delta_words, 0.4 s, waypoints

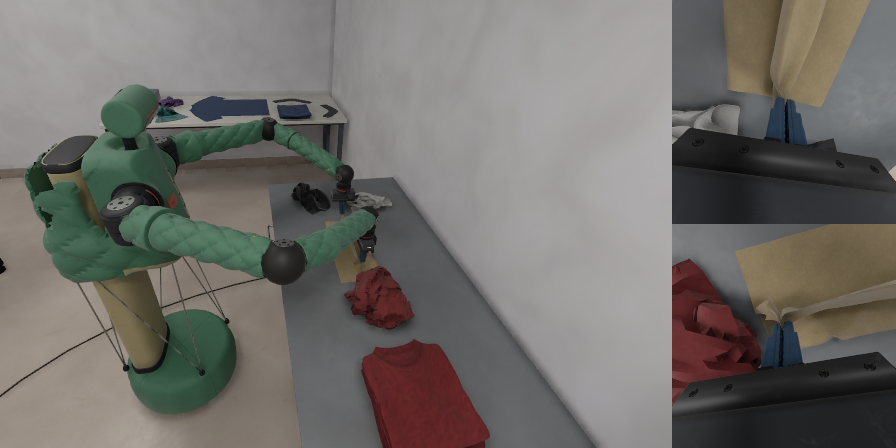R 162 932 1059, 1 100 0, -22 0 98, 2. L 81 935 1410, 1 100 0, -99 1 -15, 2. Base. Camera 1814, 3 58 81, 100 -5 0

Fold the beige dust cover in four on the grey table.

R left 15 down 50 near 3 tipaway 0 close 2 L left 12 down 46 near 2 tipaway 0 close 2 B500500500
